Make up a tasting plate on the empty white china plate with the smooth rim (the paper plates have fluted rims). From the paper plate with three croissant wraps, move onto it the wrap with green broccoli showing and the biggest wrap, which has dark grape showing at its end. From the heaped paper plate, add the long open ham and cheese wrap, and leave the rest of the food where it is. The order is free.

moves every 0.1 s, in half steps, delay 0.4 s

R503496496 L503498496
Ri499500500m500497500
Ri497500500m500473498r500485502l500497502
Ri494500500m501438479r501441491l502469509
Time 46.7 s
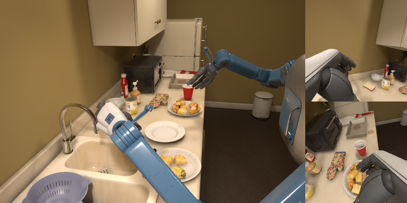C524 R561628608425566501531533589136t521485675i530648677m506649678r482650673l460647646e695625609 L466615464515554583580542458136t521515675i530352677m506351678r482350673l460353646e557654346

Ri493500499m502425446r502417458l509424494
Rm503448440r503433425l510416454
Rm502480460r502472437l506449436
Rr501496469l501488453
R502498499m500499491r501500493l500502480
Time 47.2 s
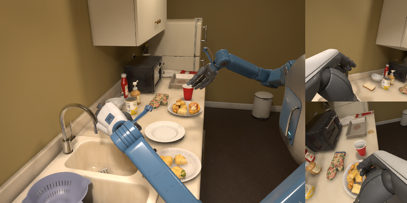C524 R561628608425566501531533589117t521484675i525648677m506597664r483604669l462623654e695625609 L466615464515555582580542458136t521515675i530352677m506351678r482350673l460353646e557654346

Ri500501500r500500497l501502492
R501498493504496500500t500503501i500498500r500500498
R497500484508492498500t500507501i500494500
R494502472514484496500t500510501i500491500
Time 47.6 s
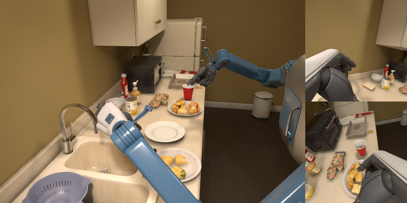C524 R561628608425566501531533589097t521484675i522643678m509562612r485557596l469554590e695625609 L466615464515555582580542458136t521515675i530352677m506351678r482350673l460353646e557654346

R488502464520478495500t500510501i500491500
R487502458523472493500t500510500i500495500
R486502456524472495500t500504500i500495500e500460513
R485504454525470493500t500503500
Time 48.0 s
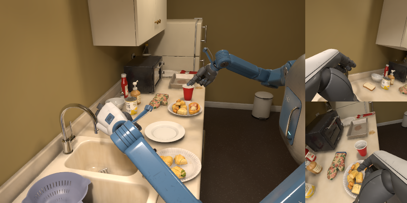C524 R561628607426567501528530591089t522490677i522638678m509562606r486557594l470556585e695624610 L466615464515555582580542458136t521515675i530352677m506351678r482350673l460353646e557654346

R485504454525470493500i499500500
R485504454525470493500t500508501i500494501m500500498r500500499l500500499
R485504454524470495500t500501500i500499500m500500499r500501500l500499500e493454514
R485504454524470495500t500502500r500501500e490444516
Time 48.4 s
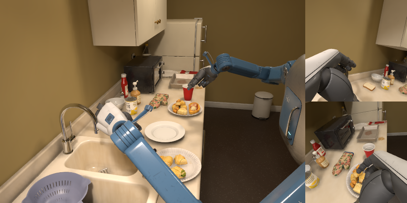C524 R558630599429571499512513598074t522500677i522629678m509562606r486557594l470556585e696616612 L466615464515555582580542458136t521515675i530352677m506351678r482350673l460353646e557654346

R485504454524468495500t500505500i500495500m500500499r500500499l501500499
R487504458523472493500t500499500i500501500m500500501r500499500l501500500
R489504463520476495500t500499500i499500500m500500501
R489500468516480497500t500498499i500504499r500500501
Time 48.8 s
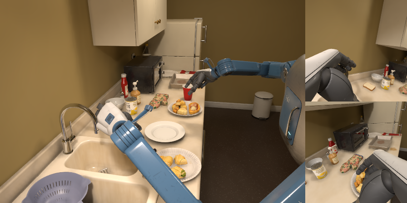C524 R554632590434575498491495599069t522504677i522627678m509562605r486557594l470555585e694607615 L466615464515555582580542458136t521515675i530352677m506351678r482350673l460353646e557654346

R490502469514480496500e482484504
R492498477512484497500i500502500
R496500486505490497500
hold
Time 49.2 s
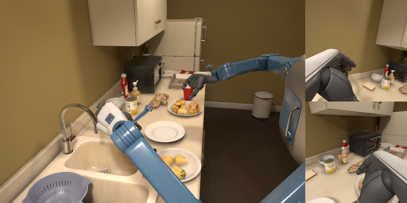C524 R551633582437578498473480594068t522504677i521626678m509562605r486557594l470555585e691595618 L466615464515555582580542458136t521515675i530352677m506351678r482350673l460353646e557654346

hold
hold
hold
R495500489504494498500
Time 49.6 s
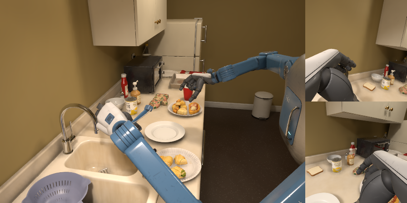C524 R549634578440580498464475590069t522504676i521629678m509562605r486557594l470555585e689596618 L466615464515555582580542458136t521515675i530352677m506351678r482350673l460353646e557653346

R484504481508486494500
R468508469513478490500e464612484
R457510460516474488500e448622478
R451512452516470488500 L501498497
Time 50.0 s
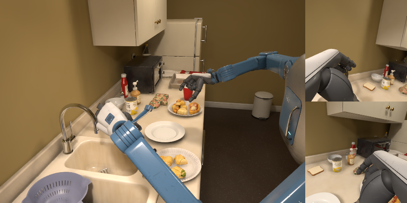C524 R549634578440580498463475589069t522505676i521629678m509562605r486557594l470555585e689597618 L466615464515555582580542458136t521515675i530352677m506351678r482350673l460353646e557653346

R449510449518468487500
R450512450518468487500
R452512450518468487500
R453514451518468487500
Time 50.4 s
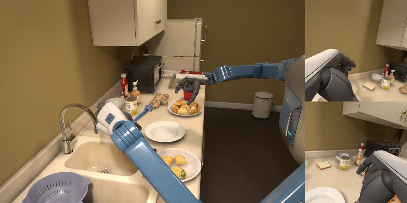C524 R541637571448585497446470579069t522504676i521629678m509562605r486557594l470555585e680616615 L466615464515555582580542457136t521515675i530352677m506351678r482350673l460353646e557653346

R455514450518468487500
R457514450518468487500
R460514448518468487500
R466514445518468487500
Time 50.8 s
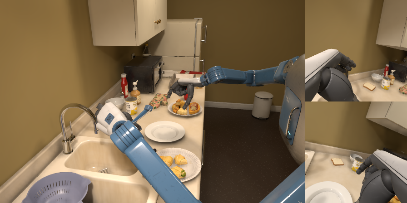C524 R531640561458591498427468560069t522504676i521629678m509562605r486557594l470555585e666626611 L466615464515555582580542458136t521515675i530352677m506351678r482350673l460353646e557653346

R470516446516470488500
R474516444517470490500
R476516445518468492500
R484516446519468498500
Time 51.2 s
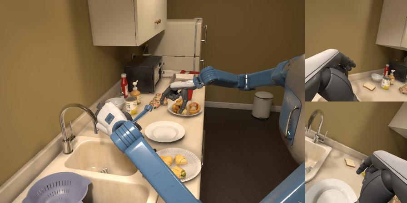C524 R523644551468595502413470538069t522504676i521629678m509562606r486557594l470555585e652631608 L466615464515555582580542457136t521515675i530352677m506351678r482350673l460353646e557653346

R489516448517468503500e482502495
R494516450518466505500e489502496
R496514449519466507500e491504495
R499518445517466508500
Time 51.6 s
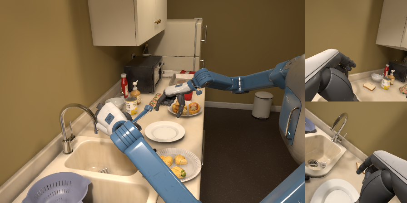C524 R518648541473596509405472514069t522504676i521629678m509562606r486557594l470555585e641633604 L466615464515555582580542458136t521515675i530352677m506351678r482350673l460353646e557653346

R501518445516466506500
R503518446518466505500
R505516445519466507500
R508518446517466508500
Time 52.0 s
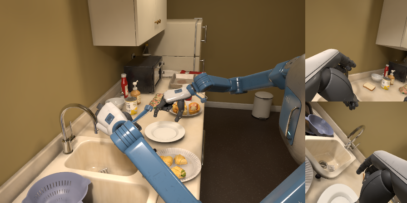C524 R516651530467593515406469487069t522504676i521629678m509562606r486557594l470555585e639633603 L466615464515555582580542458136t521515675i530352677m506351678r482350673l460353646e557653346

R510518445516466506500
R511518444518466505500
R510518442518466505500
R509516443518466505500
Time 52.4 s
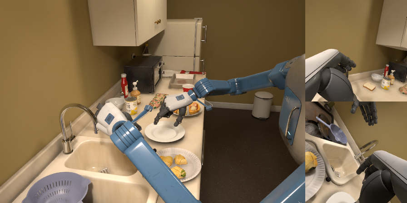C524 R515654520460590519413469461069t522504676i521629678m509562606r486557594l470555585e637634602 L466615464515555582580542458136t521515675i530352677m506351678r482350673l460353646e557653346

R507516444518466505500
R508518446518466505500
R510518445517466503500
R510516445517466503500
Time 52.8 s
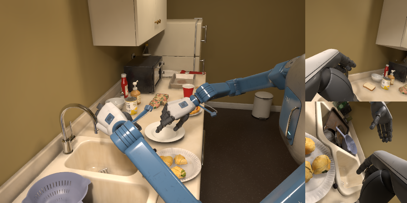C524 R516658508452585521426474438069t522504676i521629678m509562606r486557594l470555585e633635600 L466615464515555582580542458136t521515675i530352677m506351678r482350673l460353646e557653346

R508516446518466505500
R508518446518466505500e465486492
R508518446518466505500
R508516446517466503500
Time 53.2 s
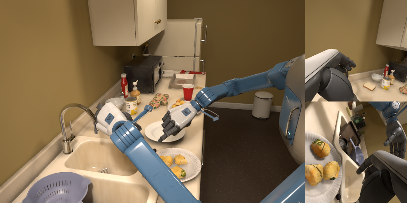C524 R517661497445581520444482419069t522504676i521629678m509562606r486557594l470555585e628634598 L466615464515555582580542458136t521515675i530352677m506351678r482350673l460353646e557653346

R508514450517468503500
R507512459512474503500
R506508471508480503500
R504504485504490500500
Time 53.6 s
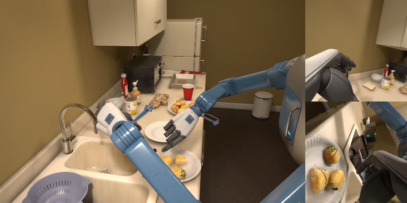C524 R517665486437576517465492407069t522504676i521629678m509562606r486557594l470555585e621632596 L466615464515555582580542458136t521515675i530352677m506351678r482350673l460353646e557653346

hold
hold
R503498501
hold
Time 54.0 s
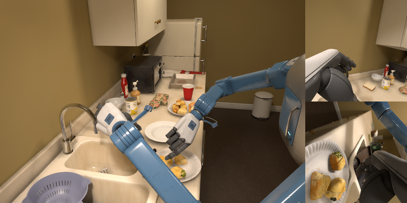C524 R518667479434574514479499402069t522504676i521629678m509562606r486557594l470555585e616630594 L466615464515554582580542458136t521515675i530352677m506351678r482350673l460353646e557653346

hold
hold
R504496498
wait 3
R493518503
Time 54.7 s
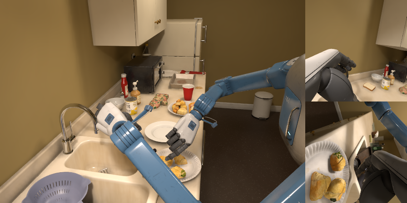C524 R518667479434574514479499402069t522504676i521629678m509562606r486557594l470555585e616630594 L466615464515554582580542458136t521515675i530352677m506351678r482350673l460353646e557653346

R481538507
R475554507
R477554507
R485550505
R495542503
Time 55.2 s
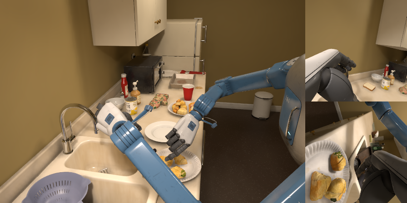C524 R516670480434574514479499402069t522504676i521629678m509562606r486557594l470555585e616631594 L466615464515554582580542458136t521515675i530352677m506351678r482350673l460353646e557653346

R500536500
R502532499
R502522499
hold
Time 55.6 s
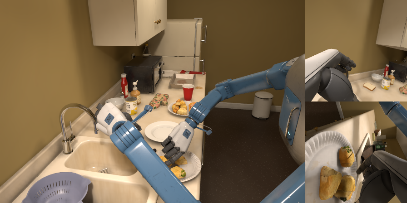C524 R512681481435574514479499402069t522504676i521629678m509562606r486557594l470555585e617635592 L466615464515554582580542458136t521515675i530352677m506351678r482350673l460353646e557653346

hold
hold
Rt499505500i500497500
Rt499508500i500494500
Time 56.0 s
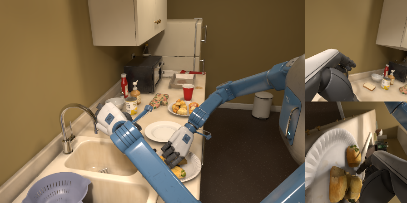C524 R512686481434574514479499402069t522504676i521629678m509562606r486557594l470555585e619638591 L466615464515554582580542458136t521515675i530352677m506351678r482350673l460353646e557653346

R503498501t500511500i500491500
Rt500511500i500490500
Rt500511500i500490500
Rt500499500i500496500
Rt500502500i500496500m500500499r500500499l500501499
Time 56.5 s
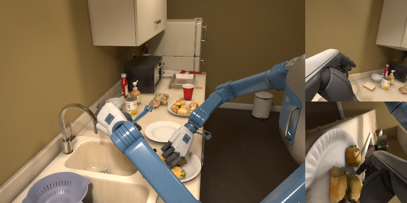C524 R512686481434574514479499402059t521512676i521622678m509562606r486557594l470555585e619638591 L466615464515554582580542458136t521515675i530352677m506351678r482350673l460353646e557653346

Rt501507500i501492500m500500496r500500496l500501497
Rt501511499i501490499m500499495r500500496l501500496
Rt501511499i501490499m500500495r500500496l501501496
Rt500511499i500490499m500500495r500500496l501501496
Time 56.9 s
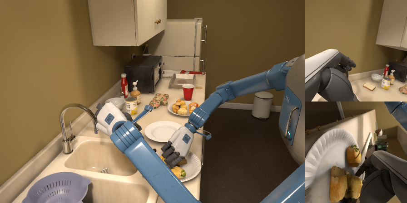C524 R512686481434574514479499402050t521517676i521615678m509562605r486557594l470555584e619638592 L466615464515554582580542458136t521515675i530352677m506351678r482350673l460353646e557653346

Rm501500496r500500496l501501496
Rm501500496r500501496l500501497
Ri500496500m500500496r500501496l500501497
Rt500503500i500497500m500501497
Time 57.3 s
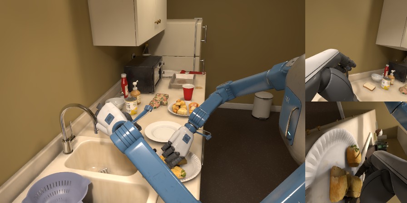C524 R512686481434574514479499402036t522527676i522606678m509562599r486557588l470557579e619638592 L466615464515554582580542458136t521515675i530352677m506351678r482350673l460353646e557653346

R502494499t500502500i500498500m500501500r499502499l501500500
R502476499m500500503r499501502l500499502
R502456499t500501500i500498500m500500505r500500504l500499504
R504440503i500499500m500500505r500499504l501499504
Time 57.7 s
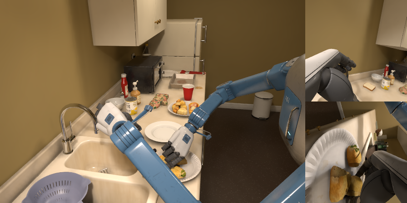C524 R512686481434574514479499402033t521529676i521605678m509562594r486558583l470558575e619638591 L466615464515554582580542458136t521515675i530352677m506351678r482350673l460353646e557653346

R502436508m500500504r500500504l501499503
R499438522m500500503r500500503l501499503
R497446541502500499500t500501500m500500503r500500503
R496464572504500498500
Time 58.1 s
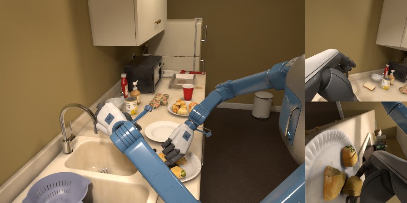C524 R512679481434574514479499402034t522528676i521605678m509562598r486558587l469557579e617635593 L466615464515554582580542458136t521515675i530352677m506351678r482350673l460353646e557653346

R495478597505500497500l500500501
R493490612506500499500m500500501r500500501
R492494614506500499500
R492496614505500497500
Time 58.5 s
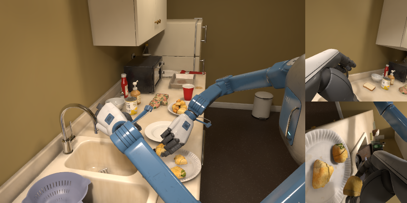C524 R512668489434574514479500402035t522528676i521606678m509562602r486558591l470556582e619626598 L466615464515554583580542458136t521515675i530352677m506351678r482350673l460353646e557653346

R493494612507500497500l501500501e543446535
R493492612m500500501
R493492612508502498500
R492494614508502498500
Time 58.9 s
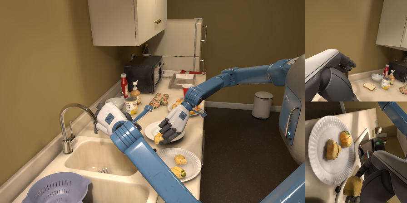C524 R510667511435574517479504402035t522527677i521606678m509562603r486558592l470556583e630616608 L466615464515554583580542458136t521515675i530352677m506351678r482350673l460353646e557653346

R492494610508500498500
R494498605505500497500
R494504596505502497500r500500501
R495510584
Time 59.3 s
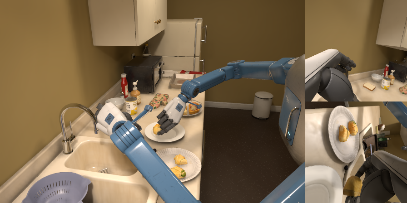C524 R508666535435574521479509403035t522527677i521606678m509562604r486558592l470555584e640607613 L466615464515554582580542458136t521515675i530352677m506351678r482350673l460353646e557654346

R495514571
R497516559
R496516548e503498501
R498508529
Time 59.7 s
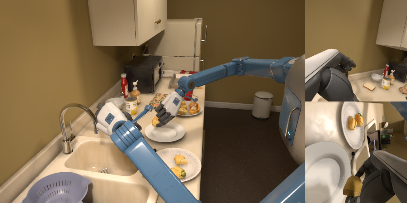C524 R507667555436574523479512403035t522527677i521606678m509562604r486558593l470555584e647603616 L466615464515555582580542458136t521515675i530352677m506351678r482350673l460353646e557654346

hold
R503496496
hold
hold
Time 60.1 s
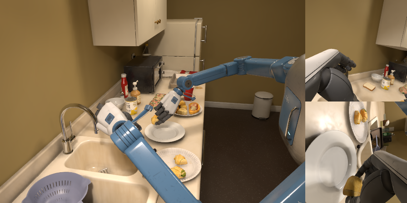C524 R506670565437574523479512403035t522527677i521606678m509562604r486558593l470555584e649602617 L466615464515555582580542458136t521515675i530352677m506351678r482350673l460353646e557654346

hold
hold
R502496495
hold
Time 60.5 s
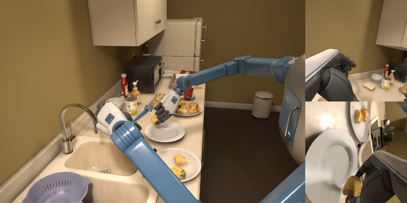C524 R506670565437574523479513403035t522527677i521606678m509562604r486558593l470555584e649602617 L466615464515555582580542458136t521515675i530352677m506351678r482350673l460353646e557654346

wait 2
R504516498
R504536498
R504546500
R503538501
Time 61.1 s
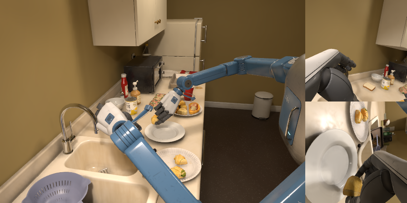C524 R506670565437574523479513403035t522527677i521606678m509562604r486558593l470555584e649602617 L466615464515555582580542458136t521515675i530352677m506351678r482350673l460353646e557654346

R504532500
R503526496
hold
R503504496
